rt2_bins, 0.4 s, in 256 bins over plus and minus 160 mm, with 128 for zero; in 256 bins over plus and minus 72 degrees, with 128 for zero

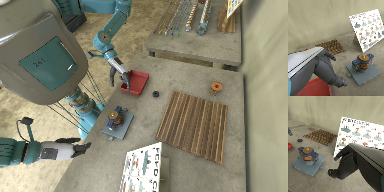R 461 -210 144, -6 50 -87, 99 14 2, 22, tips 15 21 124, 16 73 125, 6 44 75. L 437 80 144, 8 -49 -87, -99 -13 -2, 51, tips 15 -3 125, 15 -94 125, 6 -43 74. Base. Camera 769 -185 638, -33 45 -83, 87 48 -9

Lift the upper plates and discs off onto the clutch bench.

0 147 182 102 128 128 128 196 128 128 128 128 128 128 128 128 128 149 87 98 128 128 128 186 128 117 128 128 141 128 128 128 128 128 128 128
